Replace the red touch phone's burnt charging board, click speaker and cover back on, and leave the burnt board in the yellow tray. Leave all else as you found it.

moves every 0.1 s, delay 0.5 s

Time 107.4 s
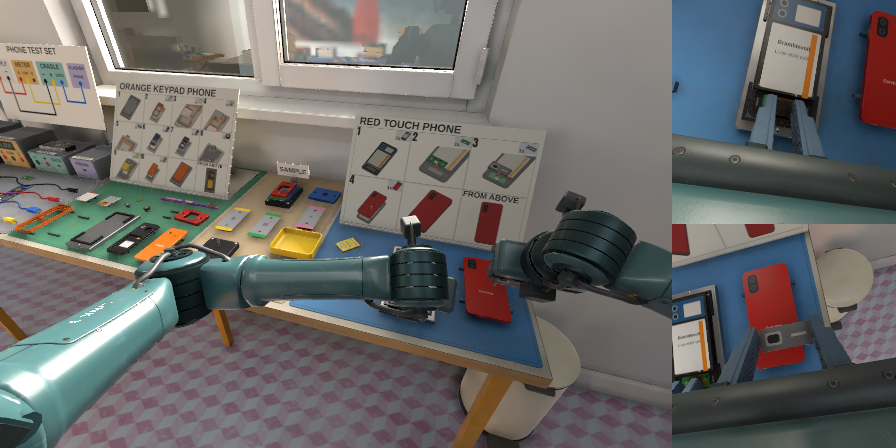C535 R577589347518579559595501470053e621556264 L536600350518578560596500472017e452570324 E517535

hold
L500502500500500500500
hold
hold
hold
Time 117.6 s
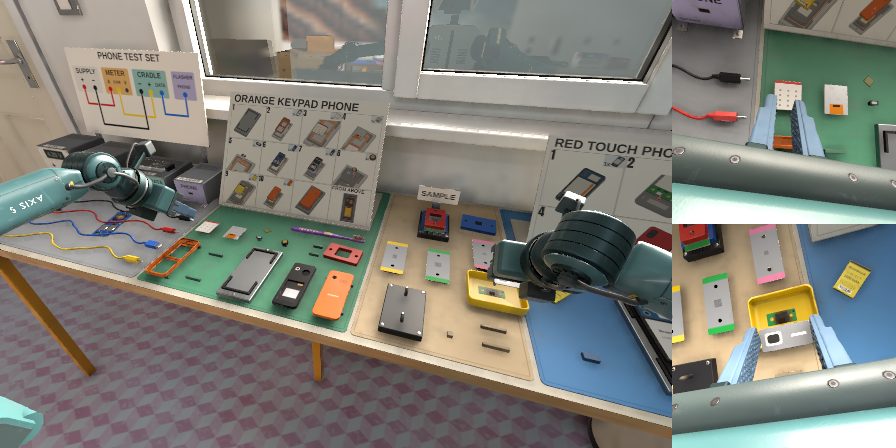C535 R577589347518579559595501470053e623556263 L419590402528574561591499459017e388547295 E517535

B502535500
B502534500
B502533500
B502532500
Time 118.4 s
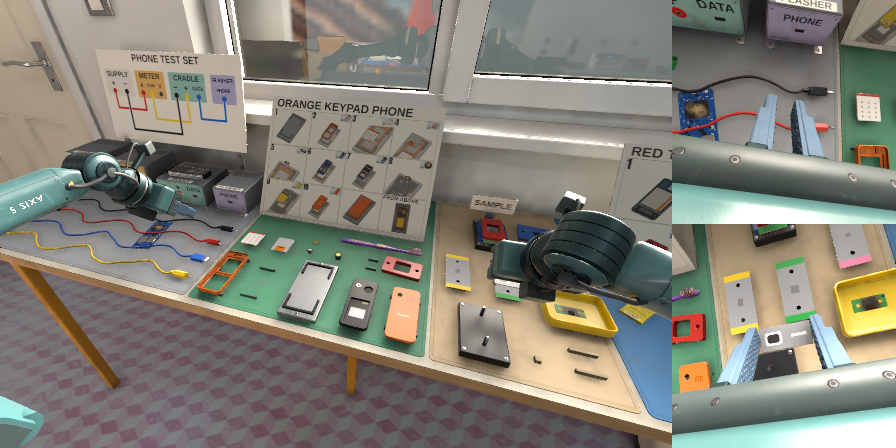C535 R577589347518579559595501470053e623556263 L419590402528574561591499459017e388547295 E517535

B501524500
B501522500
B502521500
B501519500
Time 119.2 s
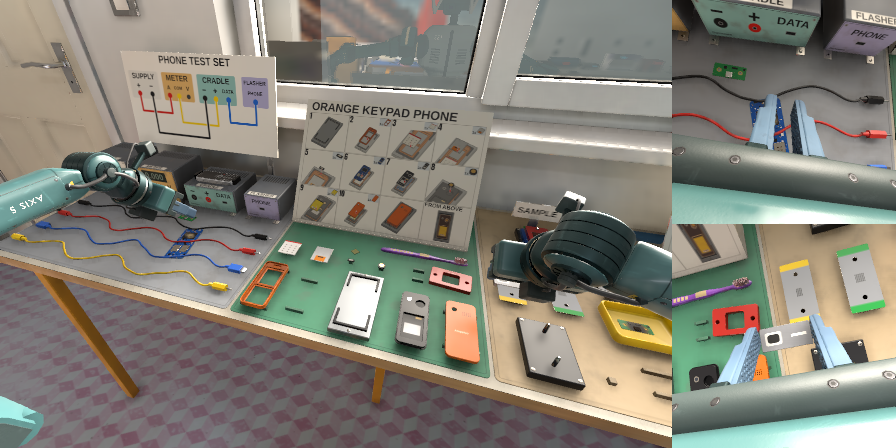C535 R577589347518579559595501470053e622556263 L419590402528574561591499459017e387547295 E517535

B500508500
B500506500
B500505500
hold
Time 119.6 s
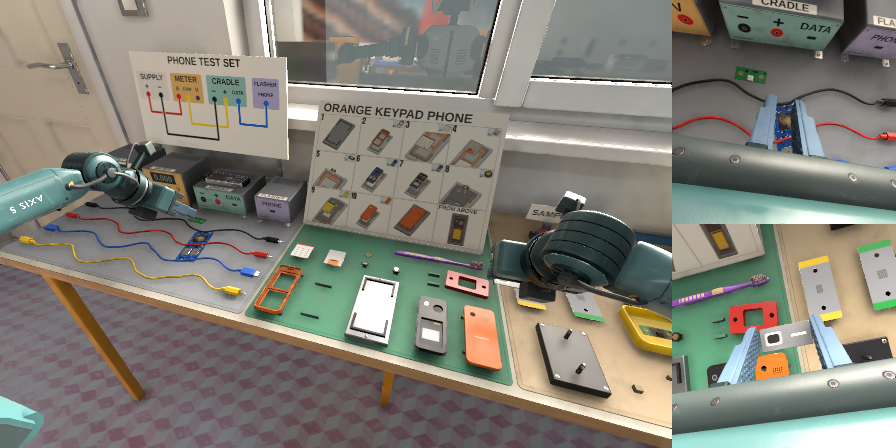C535 R577589347518579559595501470053e622556263 L419590402528574561591499459017e387547296 E517535

hold
hold
hold
hold
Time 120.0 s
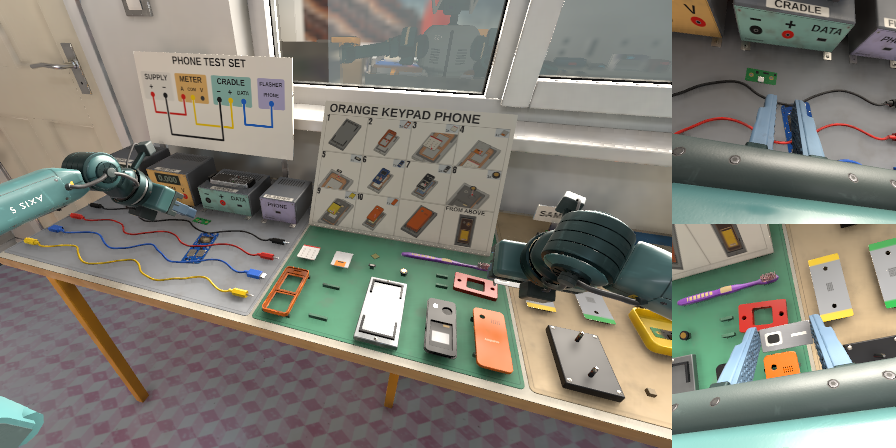C535 R577589347518579559595501470053e621556264 L419590402528574561591499459017e386547296 E517535

L499509511500499500500
L497518524501498500500
L497527533501497500500
L496528535501496500500
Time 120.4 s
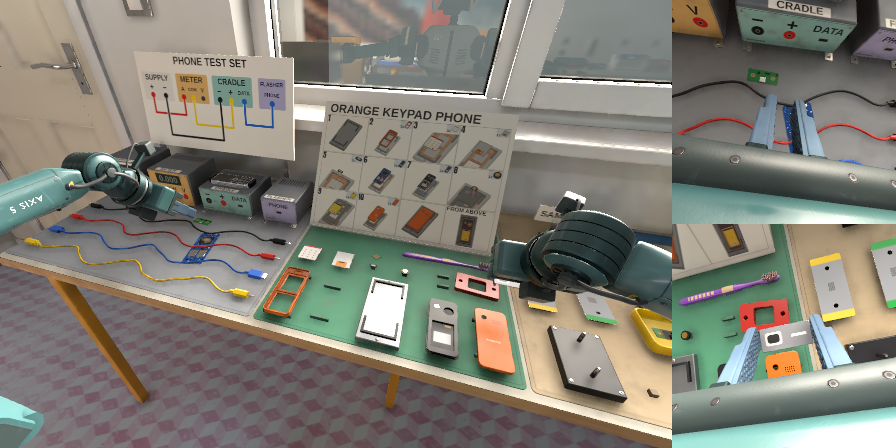C535 R577589347518579559595501470053e621556264 L419590402528574561591499459017e386547296 E517535

L498524524
L499516511
L499508503
hold
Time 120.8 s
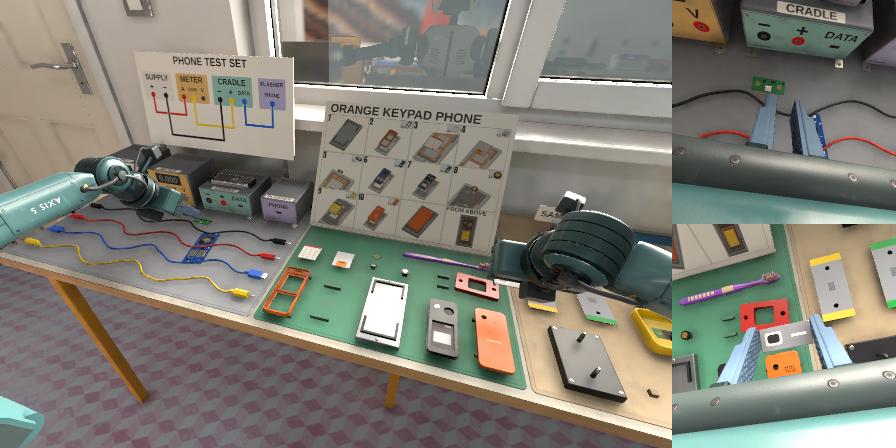C535 R577589347518579559595501470053e621556264 L418595409527574562592500461017e389549300 E517535

L500501500
hold
L499501500500500500483
hold
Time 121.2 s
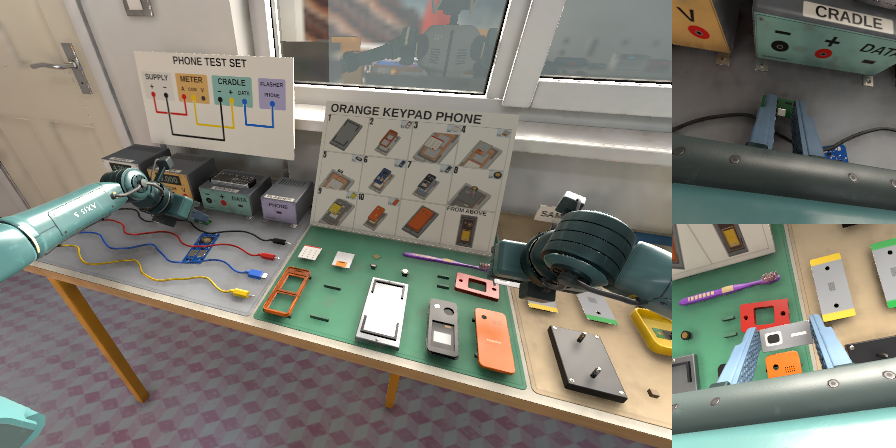C535 R577589347518579559595501470053e621556264 L418604417525574563593500463017e398555308 E517535

hold
hold
hold
hold
L500487500
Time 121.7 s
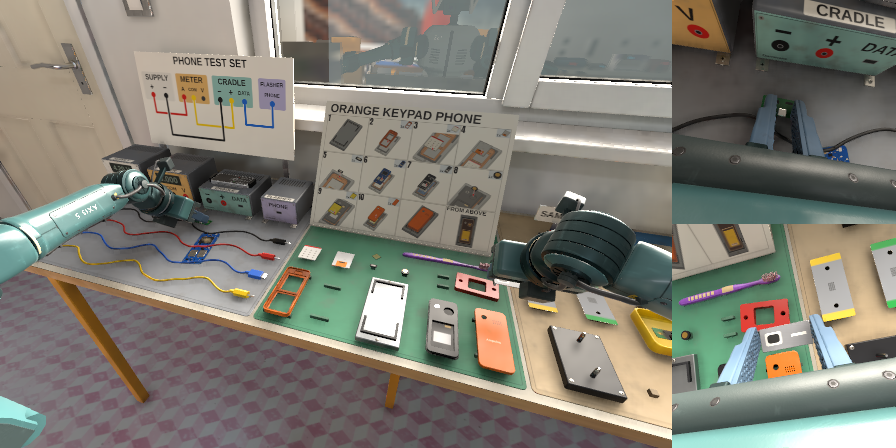C535 R577589347518579559595501470053e621556264 L418604418525573563593500463013e399555308 E517535

L501472500
L508463496
L517466491500499500500
L531479483
L543493475
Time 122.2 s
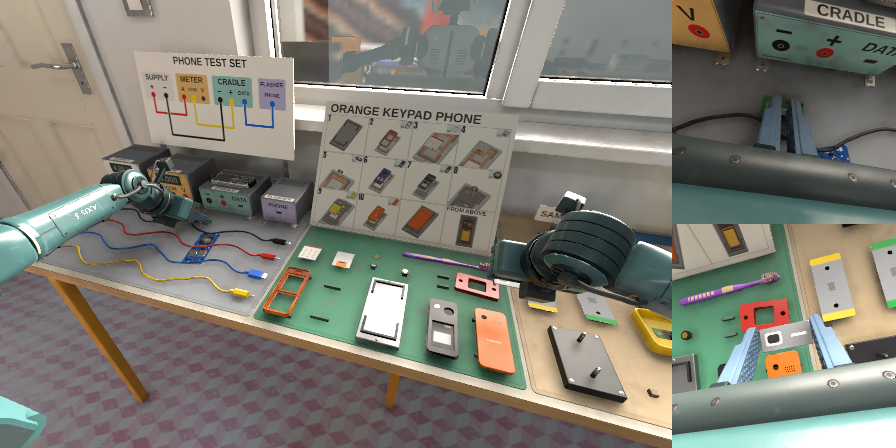C535 R577589347518579559595501470053e621556264 L418604417525574563593500463008e399555308 E517535

L548500471500499499500
L549500471499499499500
L550500471
L550501471499499500500
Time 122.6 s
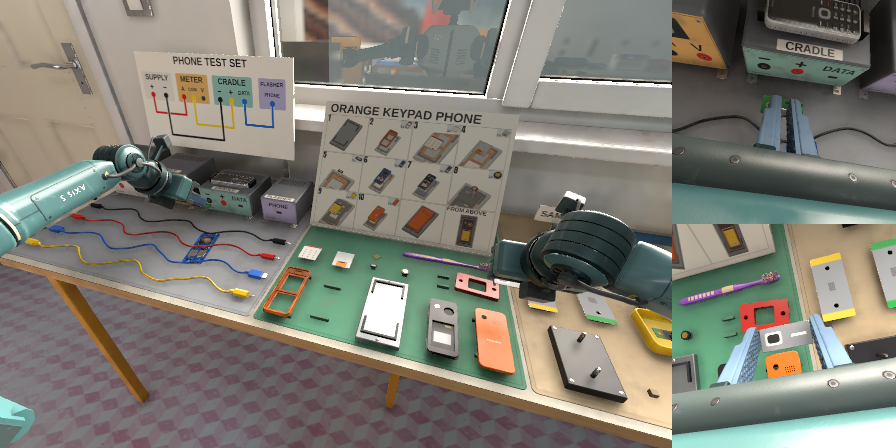C535 R577589347518579559595501470053e621556264 L423590415524573564593500465008e395550307 E517535

L549501471e507502507
L549501472500499500500e510503510
L549500472500499499500e514505513
L549500471e517506515
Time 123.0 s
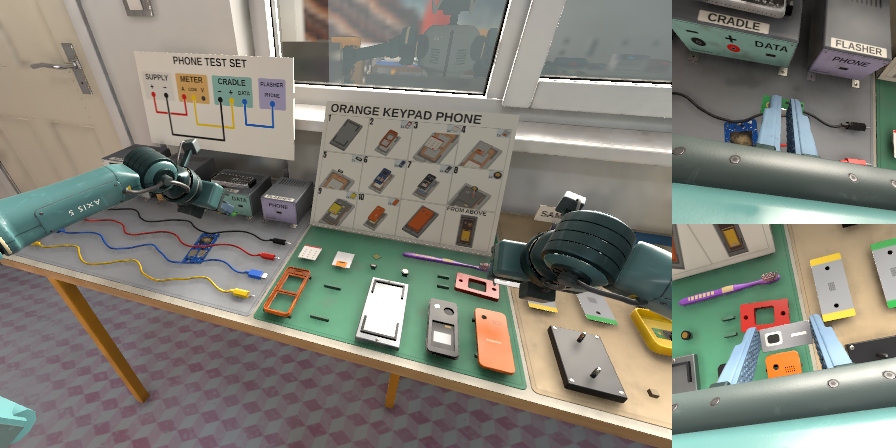C535 R577589347518579559595501470053e621556264 L443589402523574564594500466008e392549303 E517535

L549499471499499500500
L549500472
L549501472500499500500
L549501471500499500500
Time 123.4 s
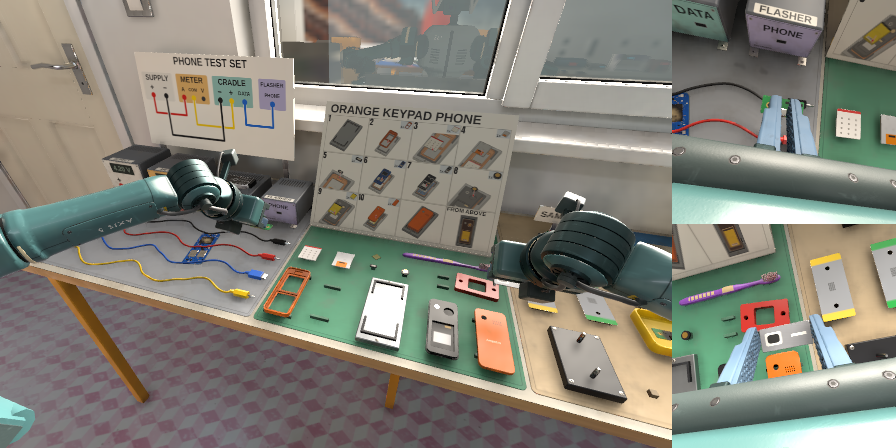C535 R577589347518579559595501470053e621556264 L465590390522574564594500467008e395550306 E517535

L549500471500499500500
L549500471500499500500e542507519
L549500472500499500500e546504518
L549500472499499500500
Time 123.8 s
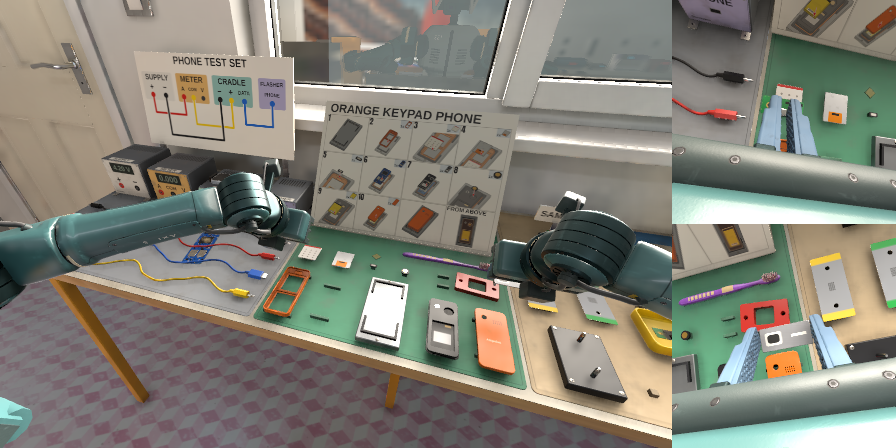C535 R577589347518579559595501470053e621556264 L486589378522574564595499469008e404554313 E517535

L549500472499499500500
L547500472500499500500
L538500477
L527500483
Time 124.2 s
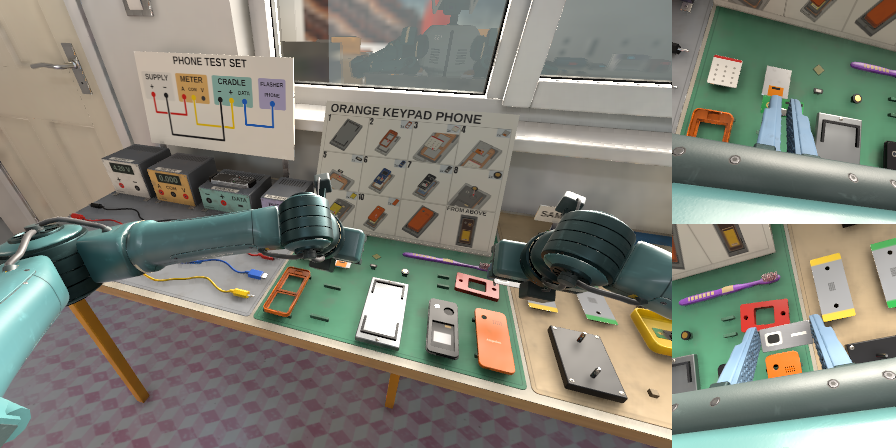C535 R577589347518579559595501470053e621556264 L508590365520574564595500470008e420558322 E517535

L514500492
L505500497
hold
hold
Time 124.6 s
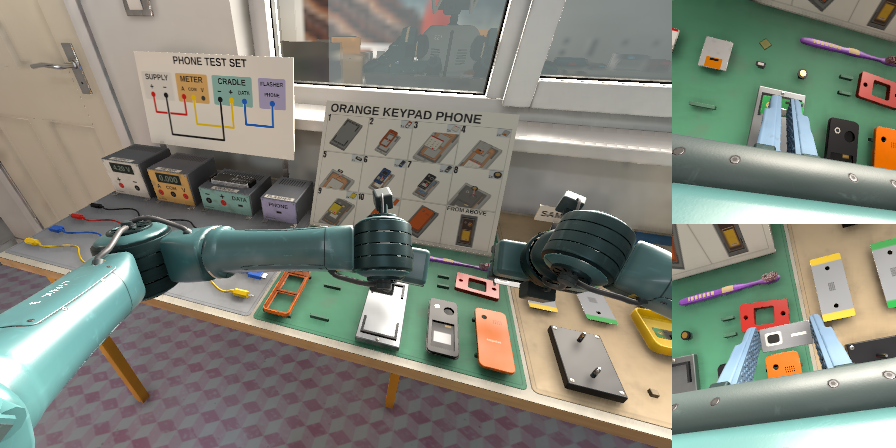C535 R577589347518579559595501470053e621556264 L528589353519574564596500472008e442561327 E517535

hold
L500500500500499500500 B500498500
B500496500
L500500500 B500494500
B499492500
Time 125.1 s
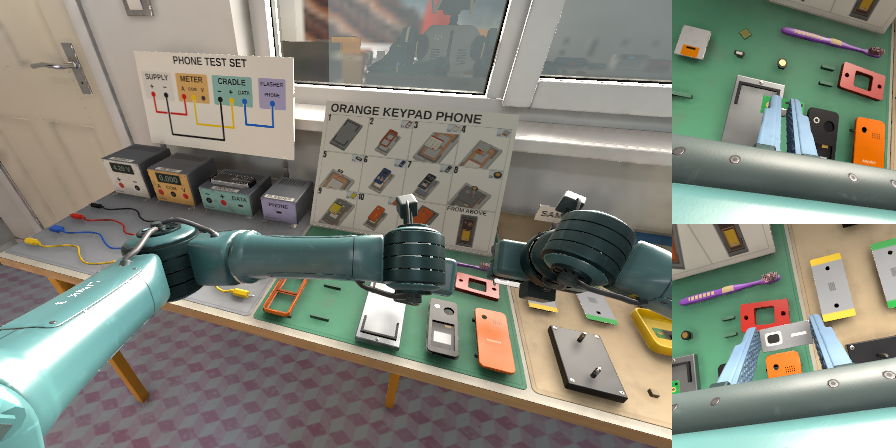C535 R577589347518579559595501470053e621556264 L534589350519574564596499472008e450561327 E517535

B499489500
B499487500
B500486500
B499484500
B499482500
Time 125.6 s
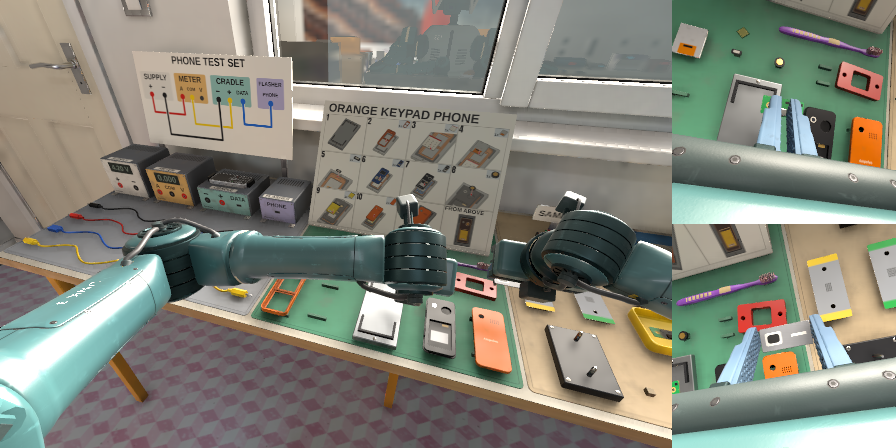C535 R577589347518579559595501470053e621556264 L534589350519574564596499473008e450562327 E517535

B499480499
B499479499
B499477500
B499475500
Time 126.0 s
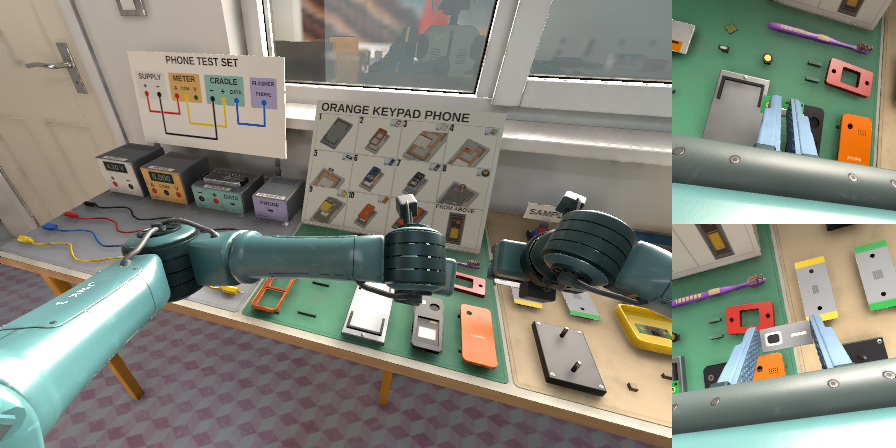C535 R577589347518579559595501470053e621556264 L534590350519574564596499473008e450562327 E517535

B498473500
B498471500
B498470500
B499469499
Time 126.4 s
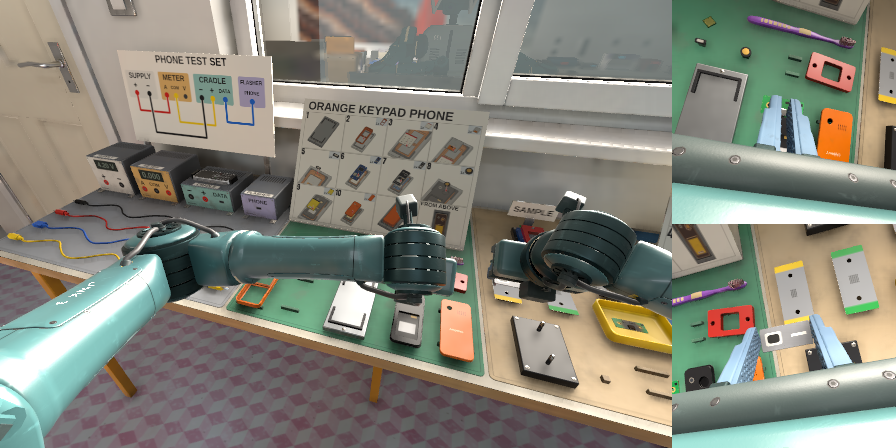C535 R577589347518579559595501470053e621556264 L534590350519574564596499473008e450562327 E517535

B499468499
B498466500
B498465500
B498464500
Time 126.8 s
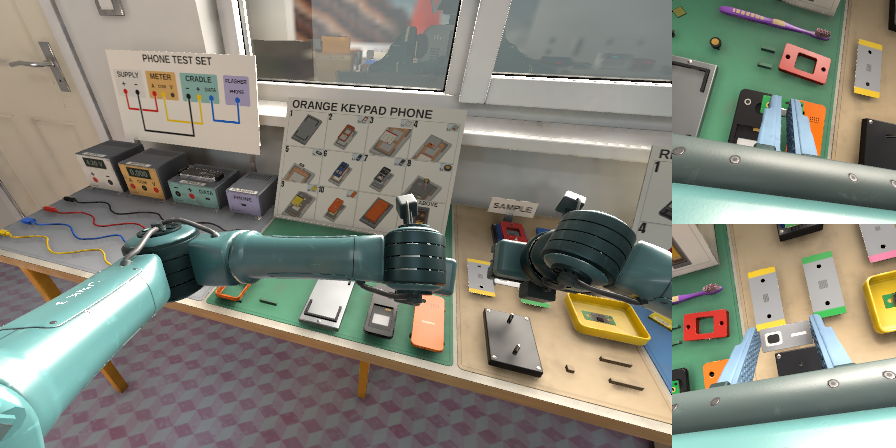C535 R577589347518579559595501470053e621556264 L534589350519574564596499473008e450562327 E517535

B498464500
B498463500
B498462499
B498460499
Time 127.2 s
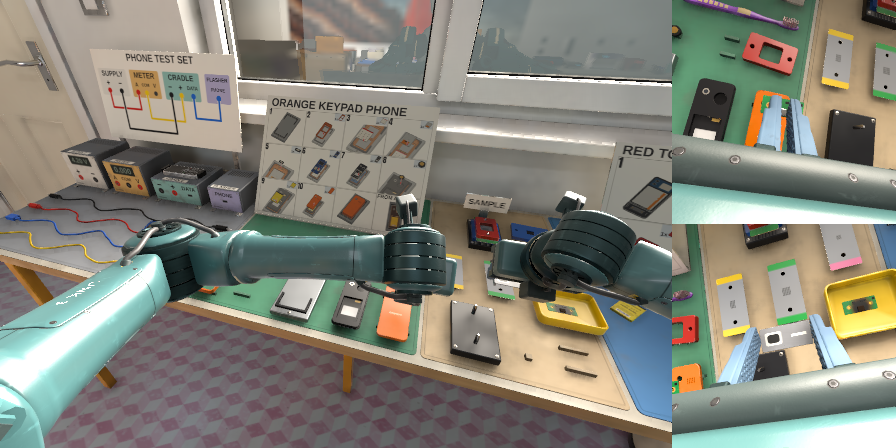C535 R577589347518579559595501470053e621556263 L534590350519574564596499473008e450561327 E517535

B498460499
B498460500
B498460500
B498459500
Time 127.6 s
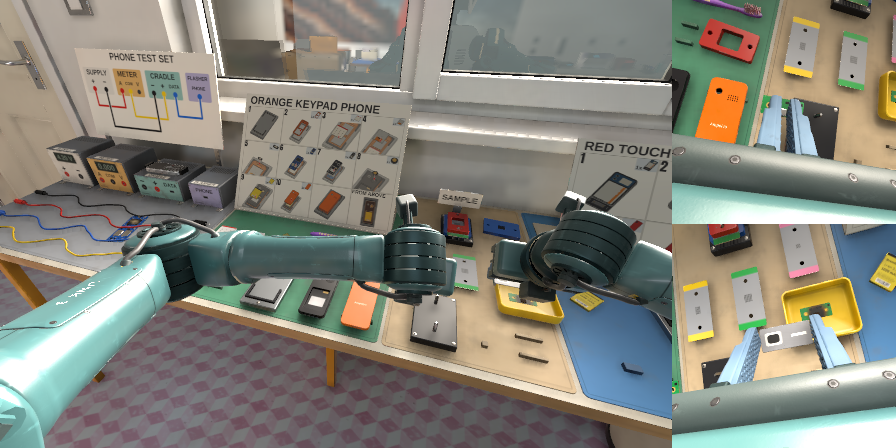C535 R577589347518579559595501470053e621556264 L534589350519574564596499473008e450561327 E517535

B498459499
B497459499
B497460500
B498460500
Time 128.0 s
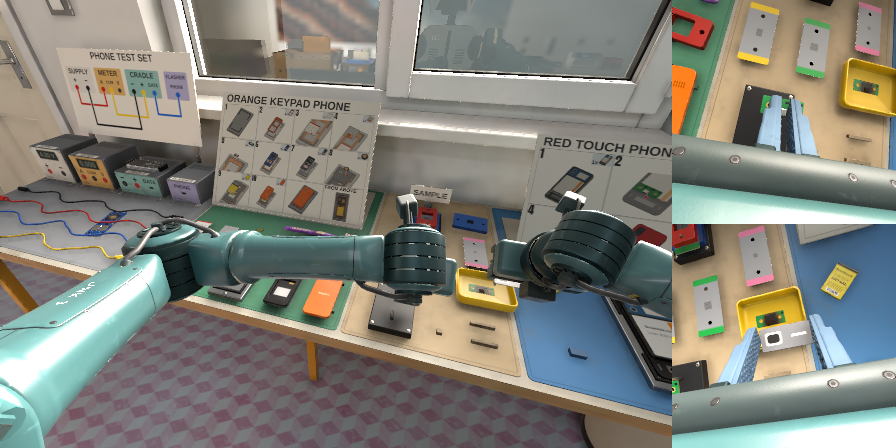C535 R577589347518579559595501470053e621556264 L534590350519574564596499473008e450561327 E517535

B498460500
B498460499
B498461499
B498462500
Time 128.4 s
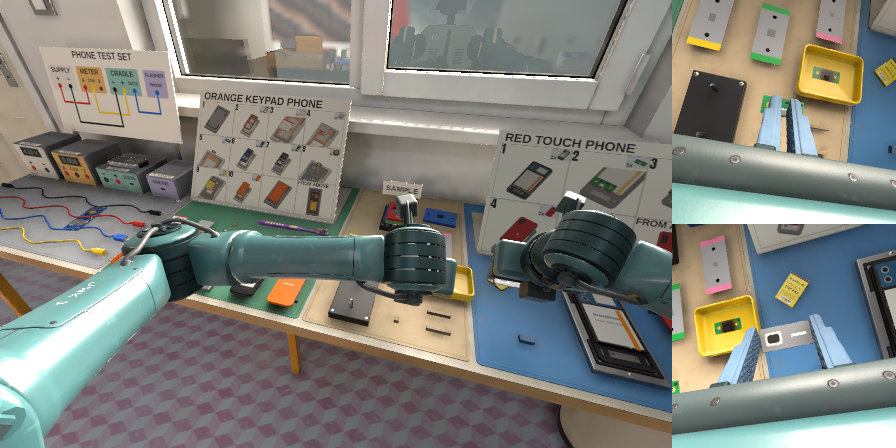C535 R577589347518579559595501470053e621556264 L534590350519574564596499473008e450561327 E517535

B498462500
B498463500
B498464500
B498465500
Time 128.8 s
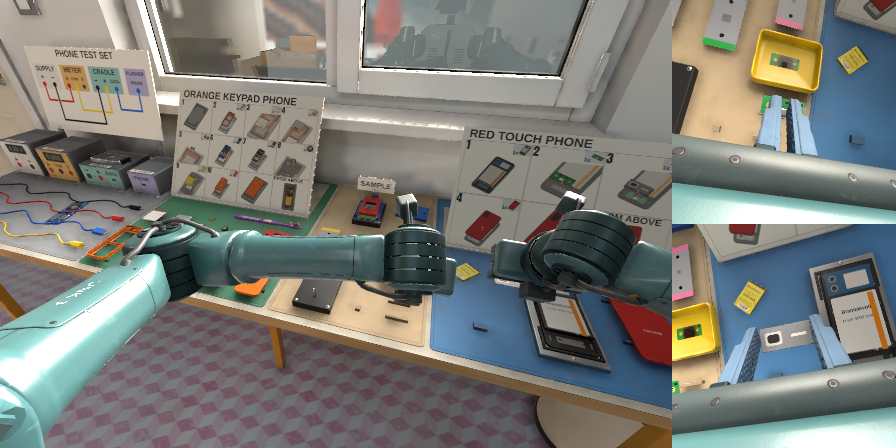C535 R577589347518579559595501470053e621556264 L534589350519574564596499473008e450562327 E517535

B498466499
B499467499
B499469500
B498470500
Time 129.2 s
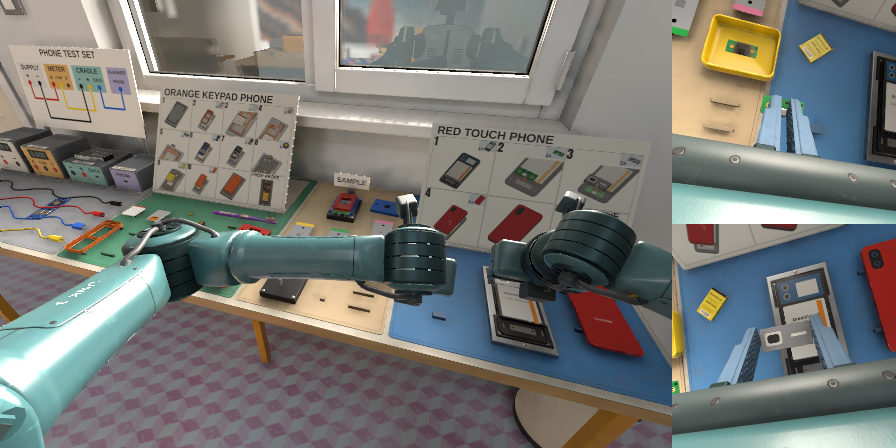C535 R577589347518579559595501470053e621556264 L534589350519574564596500473008e450562327 E517535

B498471500
B499473500
B499475500
B499476499
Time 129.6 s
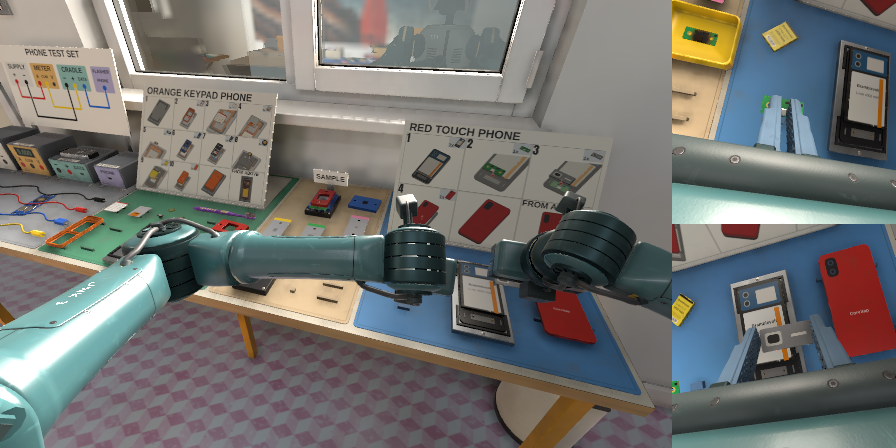C535 R577589347518579559595501470053e621556264 L534589350519574564596499473008e450562327 E517535

B498478499
B499480500
B499482500
B499483500
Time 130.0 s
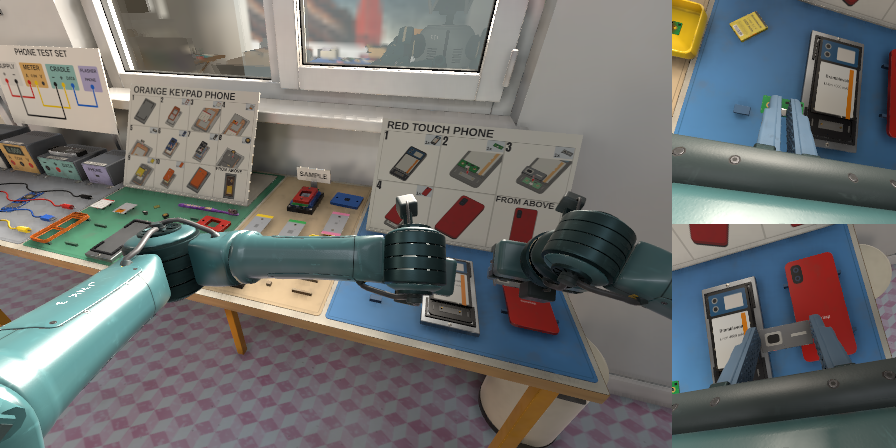C535 R577589347518579559595501470053e621556264 L534589350519574564596500473008e450562327 E517535

B499485500
B499487500
B500490500
B500492500
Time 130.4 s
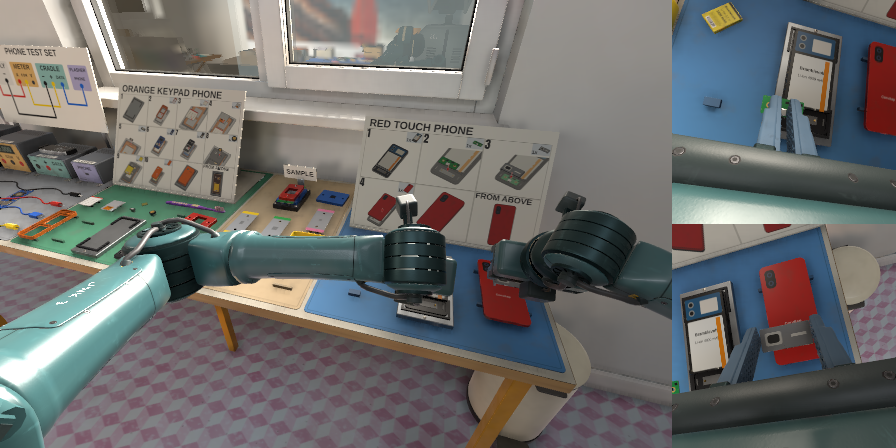C535 R577589347518579559595501470053e621556264 L534589350519574564596500473008e450562327 E517535

B500494500
B499495500
hold
hold
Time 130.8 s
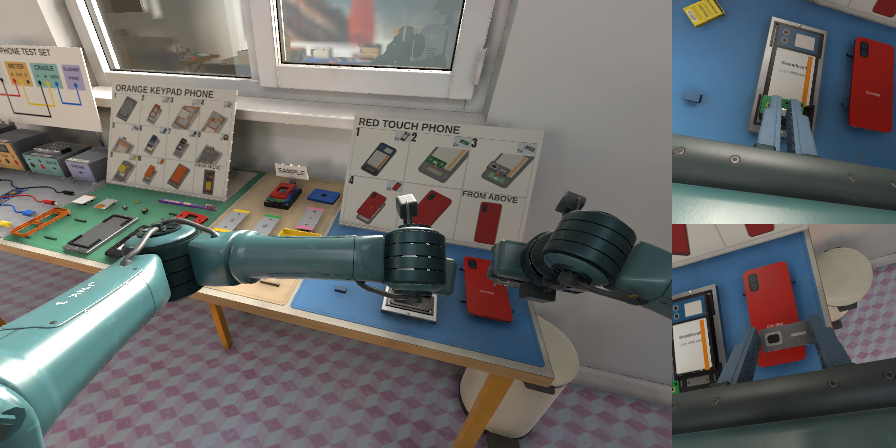C535 R577589347518579559595501470053e621556264 L534590350519574564596499473008e450561327 E517535

hold
hold
hold
L499517502
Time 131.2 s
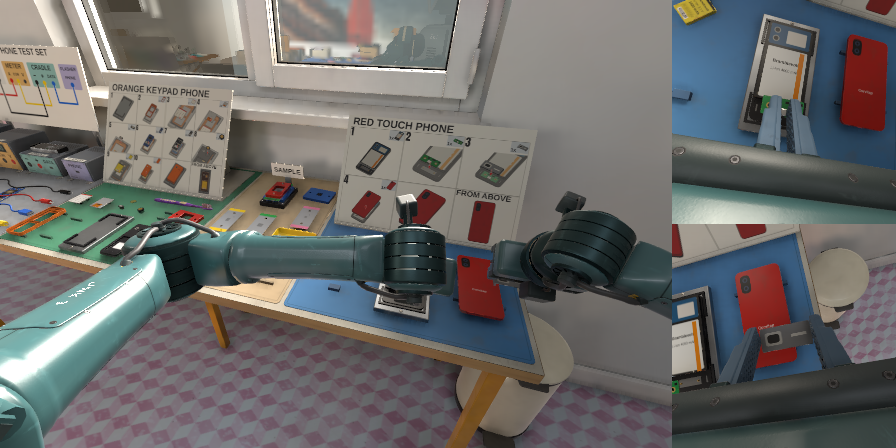C535 R577589347518579559595501470053e621556264 L534590350519574564596499473008e450561327 E517535

L498532504
L498525503
L500508501
hold
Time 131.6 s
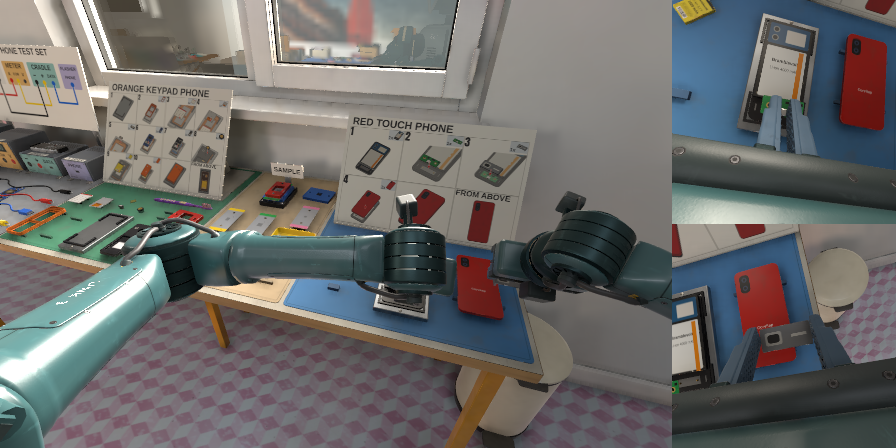C535 R577589347518579559595501470053e621556264 L534589350519574564596499473008e450561327 E517535

hold
L500502500500501500500
L500505499500502500500
L499506499
